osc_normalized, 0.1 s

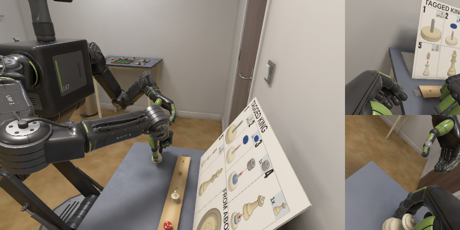R 461 -91 32, 0 0 -100, -9 100 0, 36, tips 14 21 124, 24 72 126, 6 72 125, -10 41 66, -21 39 60. L 448 58 96, 7 -78 -62, -100 -9 0, 42, tips 15 -19 124, 21 -75 125, 4 -75 125, -12 -76 122, -28 -78 109. Base. Camera 627 -681 481, -17 89 -43, 98 20 2

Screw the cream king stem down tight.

[-0.001, 0.004, -0.001, -0.001, 0.000, 0.327, 0.25, 0.000, 0.000, 0.000, 0.000, 0.000, 0.000, 0.000, 0.000, 0.000, 0.000, 0.000, 0.000, 0.000, 0.000, 0.000, 0.000, 0.000, 0.000, 0.000, 0.000, 0.000, 0.13, 0.000, 0.000, 0.000, 0.000, 0.000, 0.000, 0.000, 0.000, 0.000, 0.000, 0.000, 0.000, 0.000, 0.000, 0.000, 0.000, 0.000, 0.000]
